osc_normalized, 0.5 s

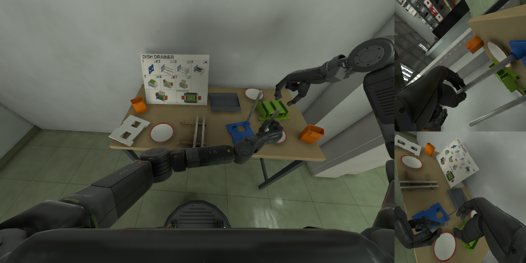R 480 -338 293, 0 0 -100, 82 58 0, 30, tips 15 25 124, 24 69 125, 7 70 125, -10 40 66, -21 39 60. L 459 -324 177, 95 -31 1, 31 95 1, 7, tips 15 -36 124, 24 -58 125, 6 -58 125, -10 -43 56, -21 -39 54. Base. Head 0 52. Camera 82 -4 628, 59 0 -81, 0 -100 0

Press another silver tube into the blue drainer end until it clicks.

[0.000, 0.000, 0.000, 0.000, 0.000, 0.000, 0.37, 0.000, 0.000, 0.000, 0.000, 0.000, 0.000, 0.000, 0.000, 0.000, 0.000, 0.000, 0.000, 0.000, 0.000, 0.000, 0.000, 0.000, -0.041, 0.000, 0.000, 0.000, 1.00, -0.008, 0.022, 0.012, 0.005, -0.022, 0.012, 0.001, -0.018, 0.009, 0.001, 0.016, 0.052, -0.003, -0.006, 0.023, 0.000, 0.000, 0.000, 0.000, 0.000]
